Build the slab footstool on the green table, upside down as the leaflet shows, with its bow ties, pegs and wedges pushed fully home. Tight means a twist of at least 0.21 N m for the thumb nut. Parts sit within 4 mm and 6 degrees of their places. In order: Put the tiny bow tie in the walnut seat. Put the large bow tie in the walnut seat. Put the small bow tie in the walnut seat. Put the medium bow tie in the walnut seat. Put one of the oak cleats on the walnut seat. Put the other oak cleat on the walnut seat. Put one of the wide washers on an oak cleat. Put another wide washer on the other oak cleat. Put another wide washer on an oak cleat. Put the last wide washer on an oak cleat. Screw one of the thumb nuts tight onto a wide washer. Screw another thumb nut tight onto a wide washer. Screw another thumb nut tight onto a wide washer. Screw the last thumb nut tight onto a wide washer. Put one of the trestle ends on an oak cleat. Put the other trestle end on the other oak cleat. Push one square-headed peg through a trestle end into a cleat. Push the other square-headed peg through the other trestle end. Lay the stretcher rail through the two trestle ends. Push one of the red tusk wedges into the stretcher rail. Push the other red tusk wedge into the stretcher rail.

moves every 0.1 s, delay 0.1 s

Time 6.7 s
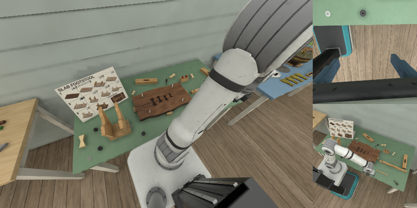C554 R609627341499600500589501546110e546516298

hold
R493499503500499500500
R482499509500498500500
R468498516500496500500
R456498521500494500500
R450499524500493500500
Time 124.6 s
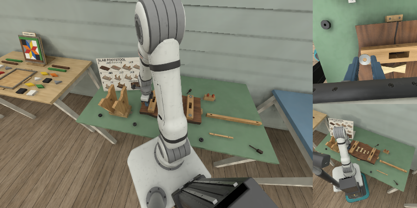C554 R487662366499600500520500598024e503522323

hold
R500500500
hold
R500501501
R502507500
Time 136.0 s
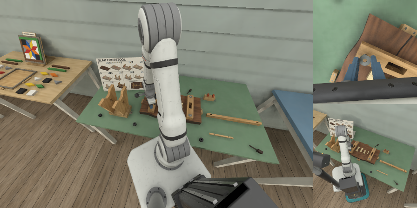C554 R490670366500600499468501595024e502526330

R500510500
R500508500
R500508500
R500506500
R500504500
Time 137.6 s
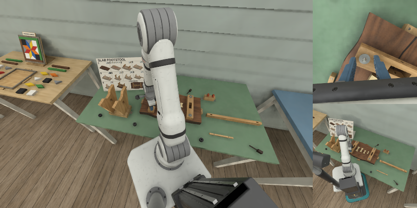C554 R490670366500600499468501595037e502526330

R472458508500497500500
R463457511500496500500
R460457512500495500500
R458459513500495500500
R455462514500495500500
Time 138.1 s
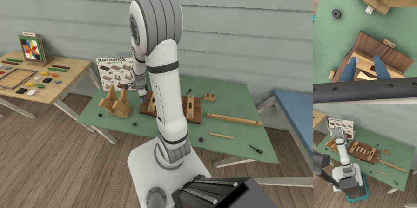C554 R471647372501600500461500592037e500520316

R452467516499495501500
R449472517499496501500
R447475517500496500500
R446477517500495500500
R446478517500495501500
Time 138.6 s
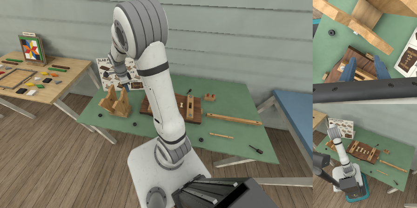C554 R443632381501600499453501588037e490523318

R446480518500496501500
R445484518500496501500
R444491518500495501500
R445503519501495501500
R448516518501495500500
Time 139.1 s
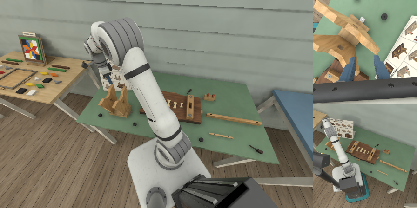C554 R414626391500600500446500584037e474535327

R457533514500495500500
R468547511500495501500
R476555508500496501500
R480557506501496501500
R481559505501496501500
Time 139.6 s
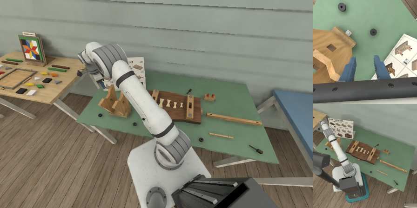C554 R396650396501600499439501579037e459555337

R482558505500495501512
R483557504500495501500
R483555504501496500500
R486545502501497500500
R490533502500497501500
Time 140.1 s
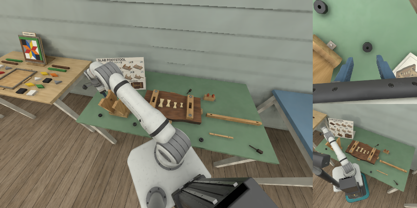C554 R387679398501600500433501574049e449577343

R496517501
hold
R500499500
hold
R500501500
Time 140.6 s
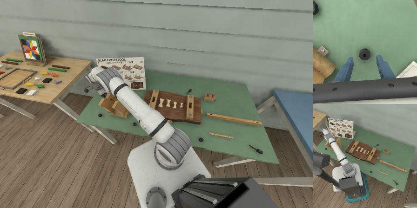C554 R386683398500600499431500573049e448580344

R501508500501500500500
R501515501501499500500
R501520501
R501519501500499500500
R501513500
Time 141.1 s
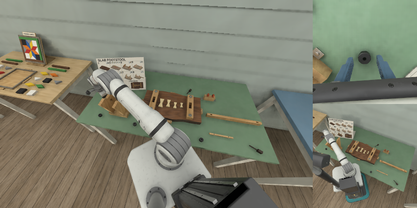C554 R386691398500600500431500572049e447585344

R501507500
R500503500
hold
hold
R500499500500500500460
R500499500500500500460
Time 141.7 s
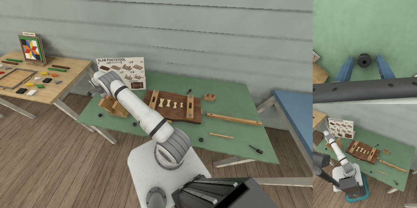C554 R386693398500600500430500572049e446586345

R500500500500500500460
R500500499500500500460
hold
hold
hold
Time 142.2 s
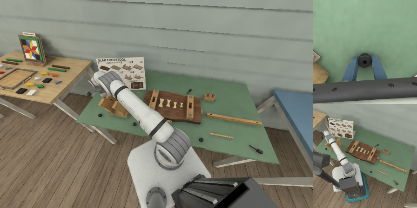C554 R386693398500600500430500572029e446586345

hold
R501487501
R503473503
R508458509501499500500
R513450515
R516445517500498499500
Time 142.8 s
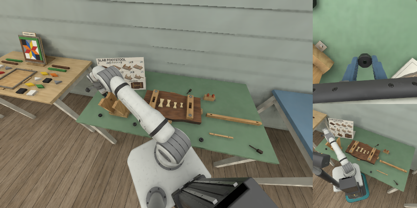C554 R389677402499600501430499571029e451576344

R519446516499497499500
R529452515500496500500
R540460513500494500500
R551472510500492500500
R557484507500490499500
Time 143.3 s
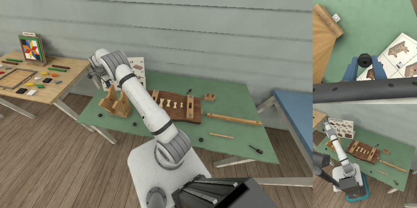C554 R407654410499600501423499564029e463558344

R560492504500489499500
R561496503500489499500
R561499503500490499500
R561501502499491499500
R561503501499491499500
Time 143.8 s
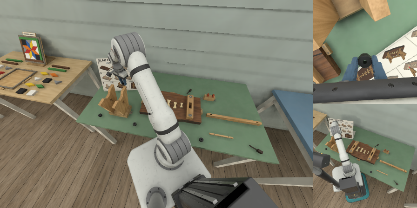C554 R439652412500600501412500548029e481544343

R561505501500491500500
R561507500500491500500
R561508499500492499500
R560509499500492499500
R560509499500492499500
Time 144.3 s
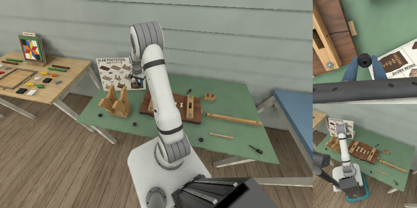C554 R472656412500600500406499533029e496537344

R559509499500492499500
R556509499500492499500
R546507499500494500500
R534505499500496500500
R518503500
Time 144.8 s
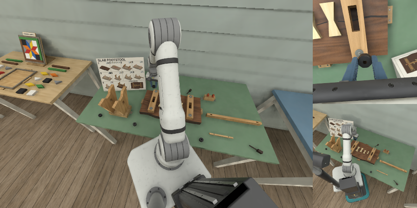C554 R498660411499600500402499522029e509536345

hold
R500500500
hold
R500501500
R500509501
R500517502
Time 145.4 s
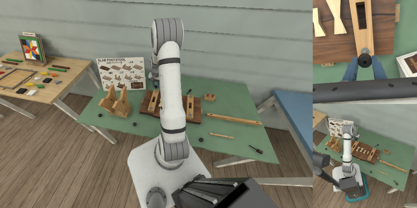C554 R500661412500600500402500521029e509537346

R500521503
R500521503
R500516502
R500510501500499500500
R500507500
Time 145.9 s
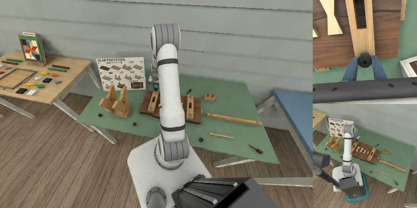C554 R500671413500600500402500521029e509542352

R500507500
hold
R500501500
hold
hold
R500501500500524500500
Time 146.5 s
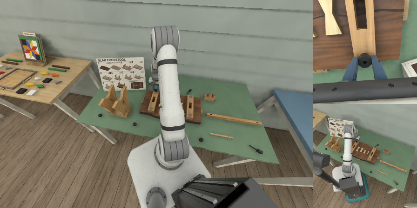C554 R500673413500600500402500520029e509543353

R500501500500548500500
R500501500500557500500
R500501500500558501500
R500501500500558501500
R500501500500558501500
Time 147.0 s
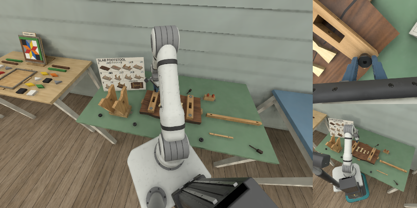C554 R500673413500600500462500592029e509543353

R499501500500559501500
R499501500500559501500
R499501500500558500500
R499501500500558501500
R499501500501558501500
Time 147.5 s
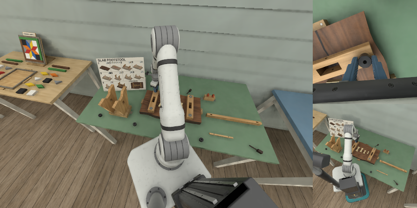C554 R500673413500600500563500578029e509543353

R499501500501559501500
R499501500500559501500
R500501500500558501500
R500501500500558501500
R500501500500558501500
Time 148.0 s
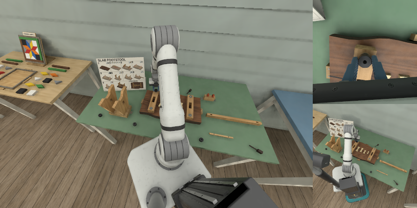C554 R500673413501600501598500483029e508543352

R500501500500558501500
R500501500501558502500
R500501500501559502500
R500501500501559501500
R500501500500558501500
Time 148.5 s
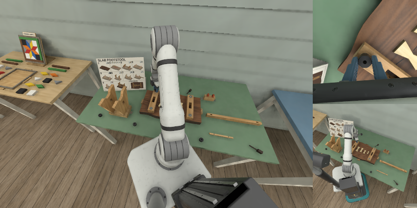C554 R500673413501600501532500405028e508543352

R500501500501558501500
R500501500501558501500
R500501500501558501500
R500501500500558500500
R500501500500554500500
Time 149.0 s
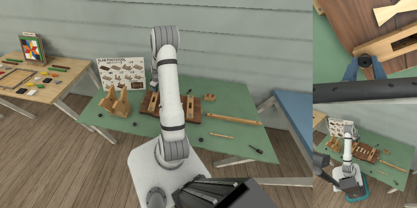C554 R500673413501600500432500426028e508543353

R500501500500534500500
R500501500500513500500
hold
hold
R500501500500500500510
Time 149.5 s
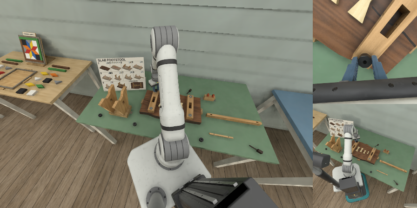C554 R500673413501600500413501450028e508543353

R500501500500500500509
hold
hold
R500499500500496500500
R500500500500476500500
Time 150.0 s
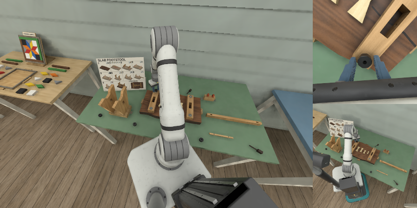C554 R500673413501600500414501448037e508543353

R500500500500455500500
R500500499500445500500
R500499500500443500500
R500499500500443499500
R500500500500443499500
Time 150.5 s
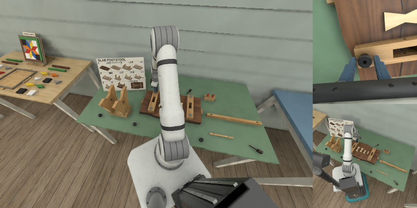C554 R500673413501600501492501400037e508543353

R500500500500443500500
R501500500500443500500
R501500500500443499500
R500500500500443499500
R499499500500443499500
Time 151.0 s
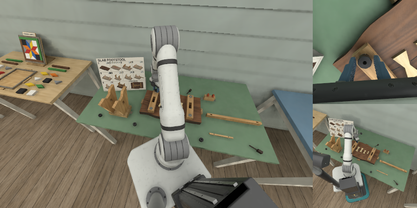C554 R500674413500600501583501444037e509543353

R500499500500443499500
R500500500500443499500
R500500500499443500500
R500500500499443500500
R500500499500443499500
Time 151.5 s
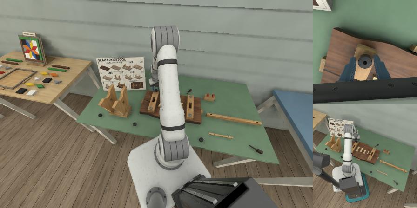C554 R500673413499600500589501545037e509543353

R500500499500443499500
R500499500500443499500
R500500500500443500500
R500500500500443500500
R500500500500443499500
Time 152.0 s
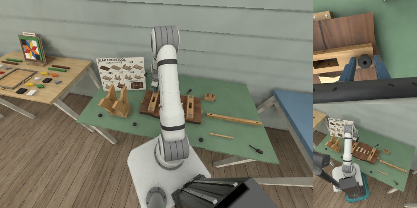C554 R500673413499600500505500600037e509543353

R500500500500443499500
R500500499500443499500
R500500499500444500500
R500499500500444500500
R501500500500447500462
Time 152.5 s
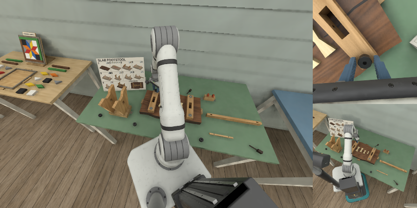C554 R500673413500600500416500554037e509543353

R500500500500466500500
R500500500500487500500
hold
R500499500500504500500
R500499500500524500500
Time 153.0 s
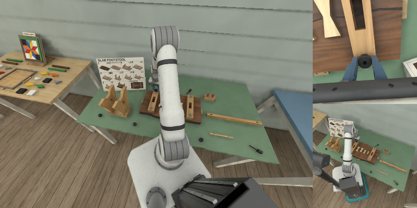C554 R500673412500600499404500527029e509543353

R500500500501545500500
R500500500500555500500
R500500500500557501500
R500500500500557501500
R500499500500557501500
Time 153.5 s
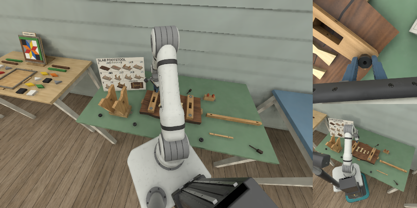C554 R500674412500600500466500594029e509543353

R500499500501557501500
R500499500501557501500
R500500500500557501500
R500500500500557501500
R500500500500557500500
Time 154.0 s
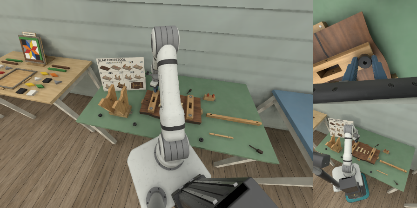C554 R500674413499600500565500576029e509543353

R500500500500557500500
R500500500500557501500
R500500500500557501500
R500500500501558501500
R500500500501558501500
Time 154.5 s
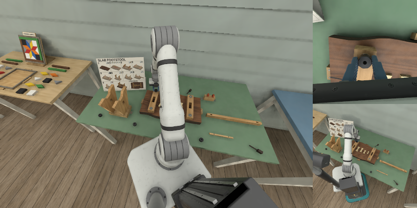C554 R500674413500600501598500480029e508543353

R500500500500557501500
R500500500500557501500
R500500500501557501500
R500500500501557501500
R500500500501557501500
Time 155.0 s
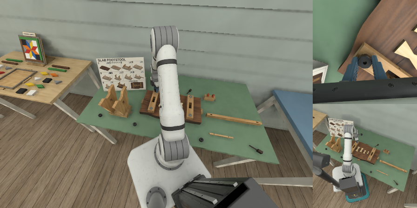C554 R500674413501600500531500405028e508543353

R500500500501557501500
R499500500501557501500
R500500500501557501500
R500500500501557501500
R500500500501553501500
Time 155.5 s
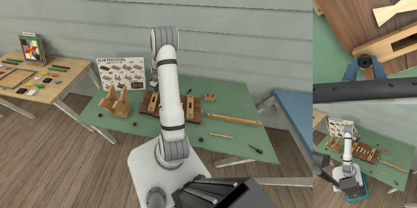C554 R500674413501600499432500427028e508543353

R500500500501534500500
hold
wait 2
R500499500501500500510
R500499500501500500509
hold
